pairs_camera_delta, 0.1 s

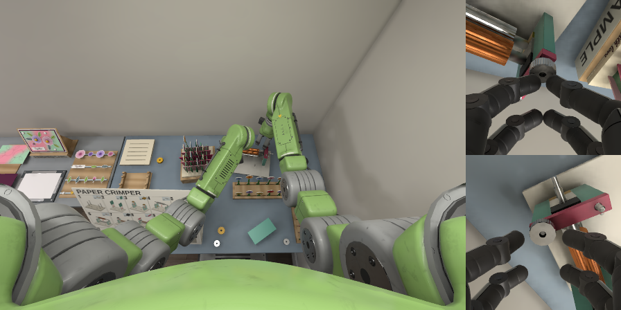R 148 -70 897, -6 43 90, -51 76 -40, 33, tips 18 -24 146, 18 25 147, -18 23 147, -18 -23 147. L -14 -49 877, -15 3 99, -94 30 -16, 4, tips 18 10 147, 18 -10 147, -18 -8 147, -18 8 147. Base. Head 0 62. Camera 892, 0 -47 -88

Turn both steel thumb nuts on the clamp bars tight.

R: position x=+0 y=+1 z=-1 rotation rx=-0.8 ry=+1.1 rz=-0.6 grip=-17 thumb thumb_x=+0 thumb_y=+7 thumb_z=+0 index index_x=+0 index_y=-8 index_z=+0 middle middle_x=+0 middle_y=-7 middle_z=+0 ring ring_x=+0 ring_y=+7 ring_z=+0 | L: position x=+0 y=+0 z=+3 rotation rx=-8.7 ry=+2.8 rz=-1.5 grip=+6 thumb thumb_x=+0 thumb_y=+3 thumb_z=-1 index index_x=+0 index_y=-3 index_z=+0 middle middle_x=+0 middle_y=-5 middle_z=+0 ring ring_x=+0 ring_y=+5 ring_z=+0 | base forward=+0 left=+0 turn_left=+0.0
